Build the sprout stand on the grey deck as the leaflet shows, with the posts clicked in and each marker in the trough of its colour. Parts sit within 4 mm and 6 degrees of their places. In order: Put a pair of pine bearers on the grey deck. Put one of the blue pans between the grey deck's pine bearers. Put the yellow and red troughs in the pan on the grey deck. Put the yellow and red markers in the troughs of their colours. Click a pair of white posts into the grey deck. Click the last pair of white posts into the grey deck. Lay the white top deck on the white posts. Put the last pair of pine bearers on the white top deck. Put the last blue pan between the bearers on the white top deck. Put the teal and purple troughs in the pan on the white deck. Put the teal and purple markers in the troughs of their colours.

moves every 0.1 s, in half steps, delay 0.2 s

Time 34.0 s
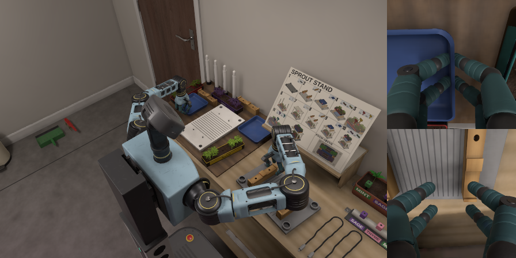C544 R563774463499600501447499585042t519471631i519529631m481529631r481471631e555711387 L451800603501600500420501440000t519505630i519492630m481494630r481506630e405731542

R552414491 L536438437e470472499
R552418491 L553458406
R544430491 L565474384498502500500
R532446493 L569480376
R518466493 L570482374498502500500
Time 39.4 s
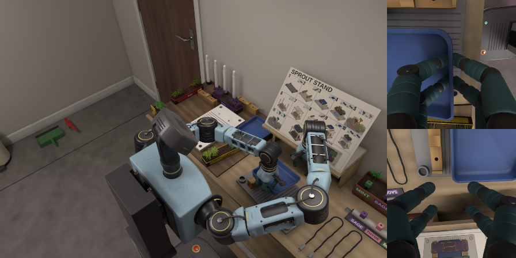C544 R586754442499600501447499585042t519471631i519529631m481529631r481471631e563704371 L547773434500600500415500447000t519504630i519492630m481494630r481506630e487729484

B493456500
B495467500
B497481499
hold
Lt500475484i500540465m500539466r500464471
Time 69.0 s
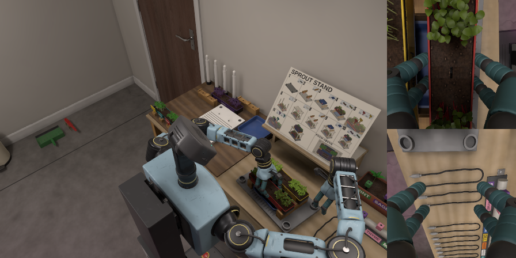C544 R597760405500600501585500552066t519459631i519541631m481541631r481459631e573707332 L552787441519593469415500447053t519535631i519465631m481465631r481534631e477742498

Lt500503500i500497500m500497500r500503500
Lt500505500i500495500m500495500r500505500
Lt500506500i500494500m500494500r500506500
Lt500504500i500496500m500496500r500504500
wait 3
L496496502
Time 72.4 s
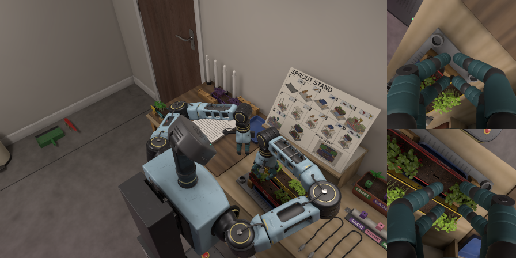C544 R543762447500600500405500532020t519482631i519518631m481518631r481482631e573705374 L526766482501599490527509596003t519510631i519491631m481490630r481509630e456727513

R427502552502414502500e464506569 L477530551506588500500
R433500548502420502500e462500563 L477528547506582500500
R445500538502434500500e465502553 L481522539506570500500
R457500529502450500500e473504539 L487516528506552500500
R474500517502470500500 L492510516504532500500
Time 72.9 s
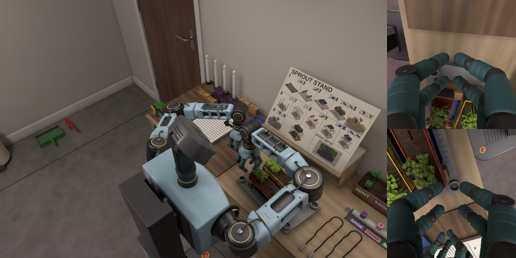C544 R528762458500600499404499471020t519482631i519518631m481518631r481482631e566706390 L522773493496600495579506561005t519511631i519489631m481489631r481511631e450728514

hold
hold
hold
hold
hold
R500500496
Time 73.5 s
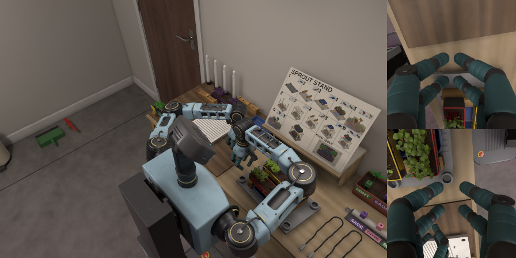C544 R524762461500600500411500455020t519482631i519518631m481518631r481482631e562706395 L520775497496600497589505545005t519511631i519489631m481489631r481511631e448728514

R502500494 L502498494
hold
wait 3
B500501500
B500504501
B501510502
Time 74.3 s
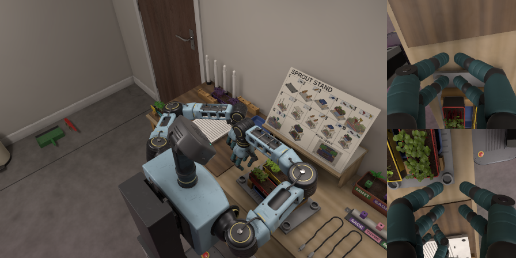C544 R524762461500600500411500455020t519482631i519518631m481518631r481482631e562706395 L521775496496600497589505545005t519511631i519489631m481489631r481511631e449728514

B501519504
B501527505
B502534507
B502541508
B502547510
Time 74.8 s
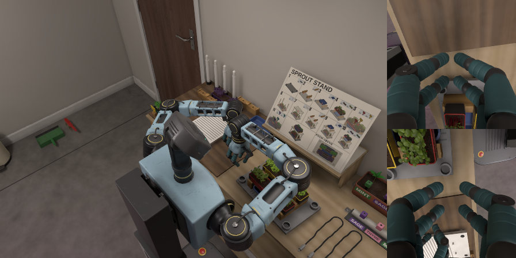C544 R517762470500600500412500453020t519482631i519518631m481518631r481482631e556706405 L513775506495600498588505547005t519511631i519489631m481489631r481511631e441728523

B502552511
B503557512
B503562512
B503565513
B503567514
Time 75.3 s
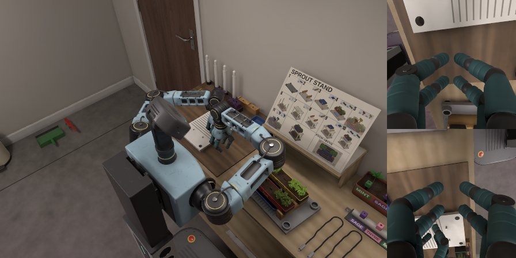C544 R500762492500600500413500450020t519482631i519518631m481518631r481482631e544706426 L495774528496600497587505550005t519511631i519489631m481489631r481511631e425728540

B503568514
B503569514
B503568514
B503567514
B503565513
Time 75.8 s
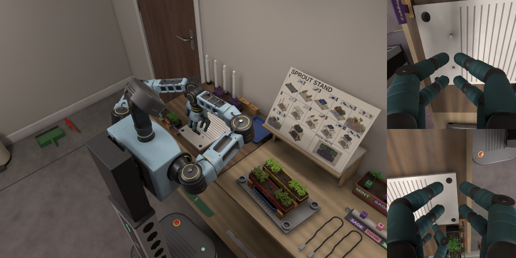C544 R475762523500600500416500446020t519482631i519518631m481518631r481482631e522706458 L468775558496600497584505554005t519511631i519489631m481489631r481511631e397728566

B503562512
B503557512
B503552511
B502547510
B502541508
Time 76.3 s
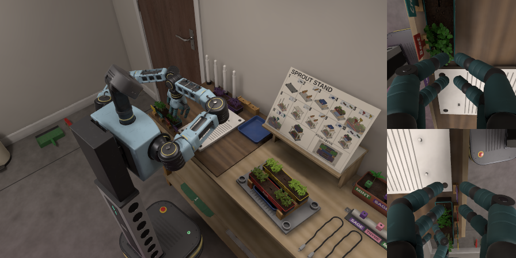C544 R448762553500600500419500442020t519482631i519518631m481518631r481482631e496706493 L439775587496600497581505558005t519511631i519489631m481489631r481511631e366728594

B502534507
B502526505
B501519504
B500511502
hold
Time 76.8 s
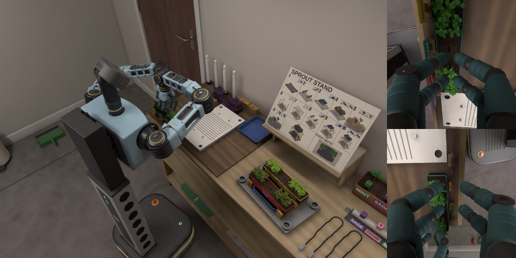C544 R435762565500600499420500440020t519482631i519518631m481518631r481482631e485706505 L426775600496600496580505560005t519511631i519489631m481489631r481511631e353728604

hold
hold
hold
hold
hold
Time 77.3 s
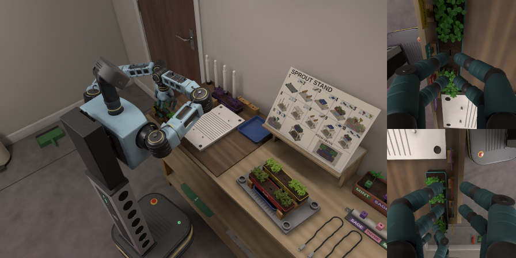C544 R434762566500600500420500440020t519482631i519518631m481518631r481482631e483706508 L425775600496600497580505560005t519511631i519489631m481489631r481511631e351728606

hold
hold
L504520490
L508540484
L507560480
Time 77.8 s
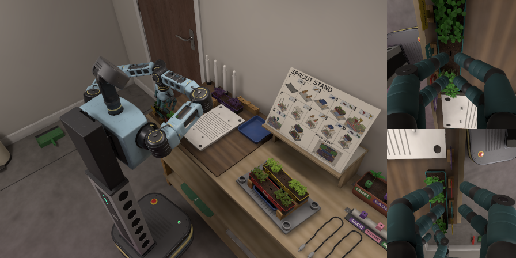C544 R434762566500600500420500440020t519482631i519518631m481518631r481482631e483706508 L424775600496600497580505560005t519511631i519489631m481489631r481511631e351728606

L507564482
L506564486
L502560492
L500554496
L500550496
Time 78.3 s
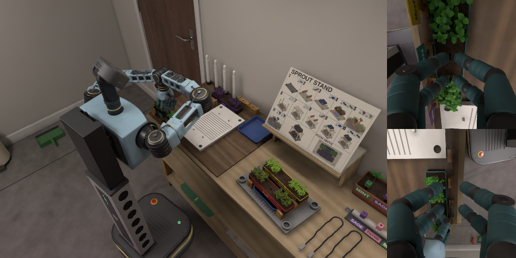C544 R434762566500600500420500440020t519482631i519518631m481518631r481482631e483706508 L426788598496600497580505560005t519511631i519489631m481489631r481511631e352734605

L500540498
L500530498
L500518498
L500508498
L506506502
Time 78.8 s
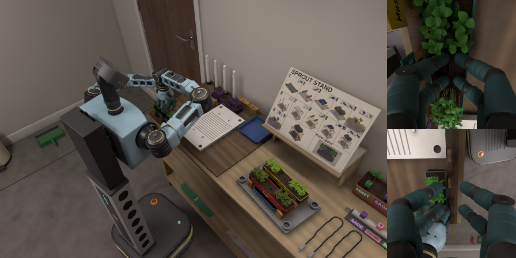C544 R434762566500600500420500440020t519482631i519518631m481518631r481482631e483706508 L426796598496600497580505560005t519510631i519489631m481489631r481510631e352736604

L514506508t500502501
L520506513r500502501
L524506515
L525506517t500504502r500503502
L525506517500500500500r500504502
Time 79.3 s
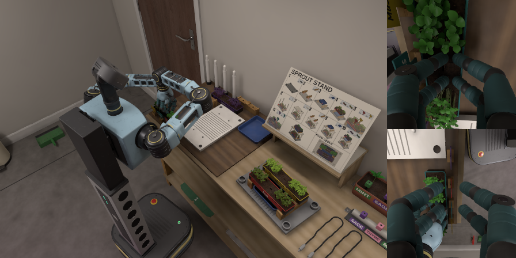C544 R434762566500600500420500440020t519482631i519518631m481518631r481482631e483706508 L428796599496600497580505560004t519509630i519488631m481489631r481509630e355737604

L525506517t500505502
L522506515t500506502r500505502
L516506510i500501499r500506502
R500502500 L508504506t500507502
R498516502 L504488502r500507502
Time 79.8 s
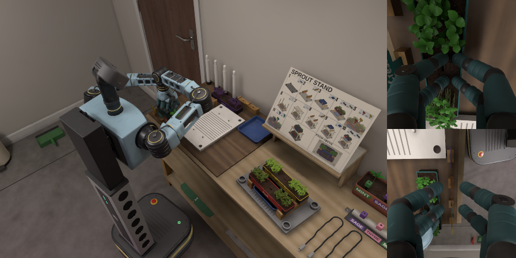C544 R434762566500600500420500440020t519482631i519518631m481518631r481482631e483706508 L433796603496600497580505560004t519509630i519489631m481489631r481508630e359737604

R494536508 L502468500t500507502
R488558512500498500500 L502446498r500506502
R484574514 L496428498t500506500i500493501m500493501r500506500
R482580515502498500500 L476426501t500503499m500493500r500504499e480466511
R482578515502498500500 L454430503502500498500m500494500r500502499
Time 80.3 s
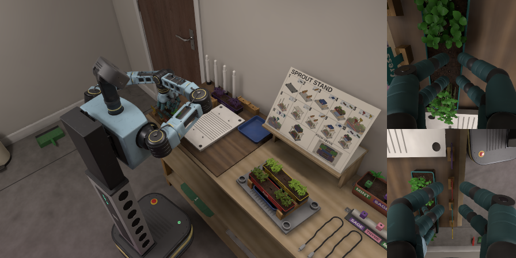C544 R433769568500600499420500439020t519482631i519518631m481518631r481482631e482709509 L434791604496600497580505560010t519516632i519489630m481489631r481515632e359736604

R486566512 L420442510i500497500
R488552510502498500500 L396458515502500496500
R494532506 L378486517502498498500
Re496504504 L376514518504498498500
L390532515
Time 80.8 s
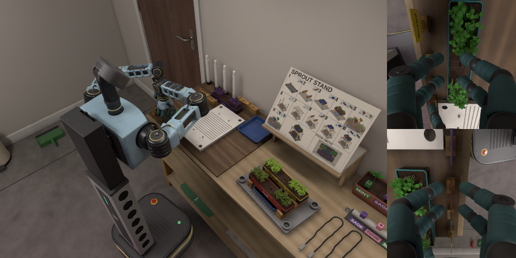C544 R430784572500600500421500438020t519482631i519518631m481518631r481482631e478718513 L418778606499600499580502560020t519518631i519482631m481482631r481518631e342729605

L412536512502500498500
L446526508
L474514503
L492504498
hold
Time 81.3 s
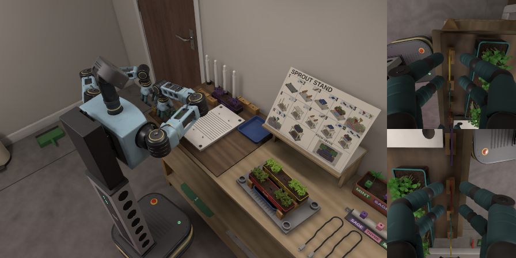C544 R430785572500600500421500438020t519482631i519518631m481518631r481482631e478717513 L401784609500600500579500561020t519518631i519482631m481482631r481518631e326727601

hold
hold
R492508506 L508508486
R486520514 L515520478
R486530514 L515530476
R490534508 L510534486
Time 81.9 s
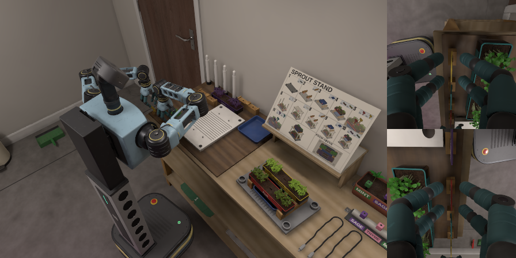C544 R429785572500600500421500438020t519482631i519518631m481518631r481482631e478717514 L401785608500600500579500561020t519518631i519482631m481482631r481518631e325727601

R496530500 L504532492500502500500
R498526498 L500528496
L500516496
L500508496
R500502498
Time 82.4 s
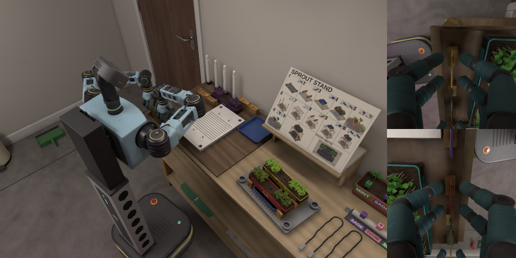C544 R428792574500600500421500438020t519482631i519518631m481518631r481482631e474722515 L403792606500600500580500560020t519518631i519482631m481482631r481518631e327730601

Rt500505500i500495500m500495500r500506500 Lt500495500i500505500m500505500r500494500
hold
Rt500505500i500495500m500495500r500506500 Lt500495500i500505500m500505500r500494500
Rt500505500i500495500m500495500r500506500 Lt500495500i500505500m500505500r500494500
Rt500505500i500495500m500495500r500506500 Lt500495500i500505500m500505500r500494500
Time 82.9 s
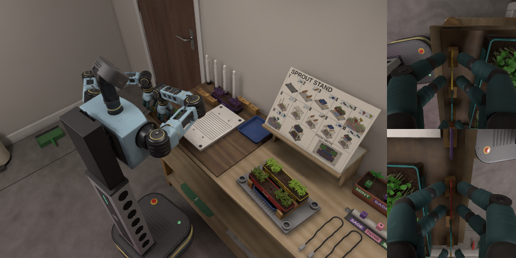C544 R428793574500600500421500438012t519486631i519514631m481514631r481486631e474722516 L403793606500600500580500560012t519514631i519486631m481486631r481513631e327730601

Rt500505500i500495500m500495500r500506500 Lt500495500i500505500m500505500r500494500
Rt500505500i500495500m500495500r500506500 Lt500495500i500505500m500505500r500495500
Rt500505500i500495500m500495500r500502500 Lt500495500i500505500m500505500r500499500
Rt500504498i500493497m500494497r500508496 Lt500496498i500506497m500506497r500493496
Rt500510494i500482490m500483490r500519489 Lt500489494i500518490m500517491r500481489
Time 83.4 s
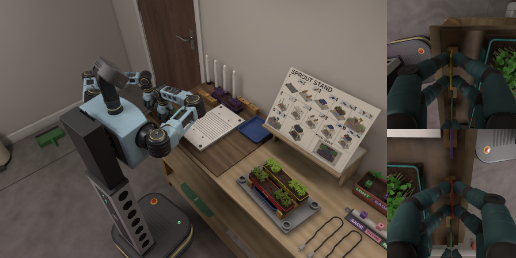C544 R428792574500600500421500438000t519493631i519509632m481508631r481493632e474722516 L403793606500600500580500560000t519507632i519492632m481492631r481508632e327730601

Rt500517489i500472481m500473482r500529481 Lt500482489i500527482m500526483r500471481
R500498496t500519489i500471481m500472481r500530480 Lt500481488i500529480m500528481r500470479
Rt500518489i500472481 Li500528481r500470480
hold
R500496496 L500494498t500482490r500471481
R500482498 L500480498
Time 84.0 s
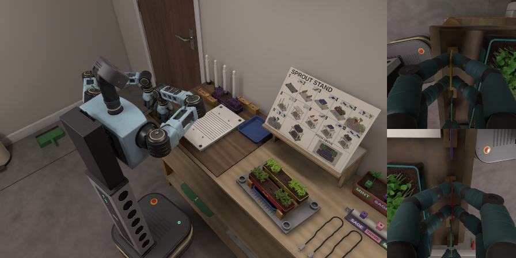C544 R428792574500600500421500438000t519495630i519506631m481506630r481495631e475722515 L403793606500600500580500560000t519505630i519494630m481494630r481506630e327730601

R500462496 L502460496
R502440494 L510436492
R506424486e512458492 L524422487500498500500e510492508
R519414463500498500500 L555422474e559494518
R532412441500496500500 L587430462500496502500e593496525
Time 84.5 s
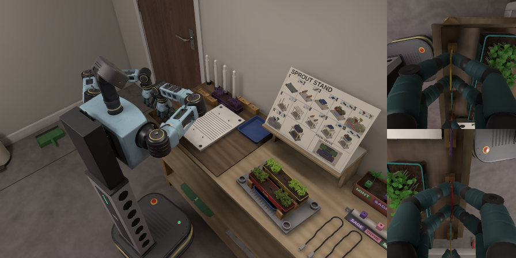C544 R428786574500600500421500438000t519495630i519506631m481506630r481495631e475720515 L404786605500600500580500560000t519506630i519494630m481494630r481506630e327729602

R544418419498494500500 L609438451500496502500
R549428405 L619440447
R553444394498494500500 L618440445500496500500
R553460392e568478412 L616440445
R549476401498494500500e558482414 L616440445502496498500
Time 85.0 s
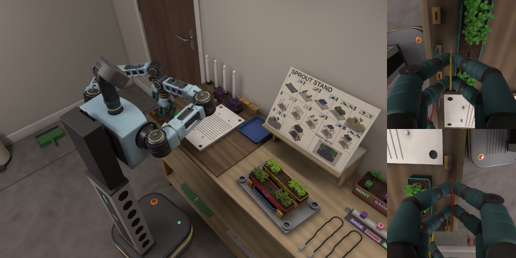C544 R435769560500600501423500436000t519495630i519506631m481506630r481495631e486710506 L423772598499600500578501562000t519506630i519494630m481494630r481506630e345728606

R542488417e544490429 L616442445502496498500e627460480
R526496445 L616442445500496498500e623448468
R513498472 L615442447500496498500e619444459
L607444451500496498500
L595450457502496498500
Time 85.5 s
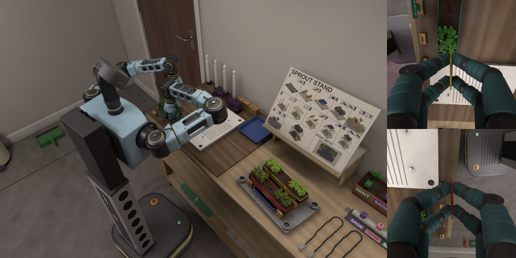C544 R444765543500600501425500434000t519495630i519506630m481506630r481495631e497707490 L448759586499600500577501564000t519506630i519494630m481494630r481506630e373722603

L575462466
L555472474
L532484485500498498500
hold
hold
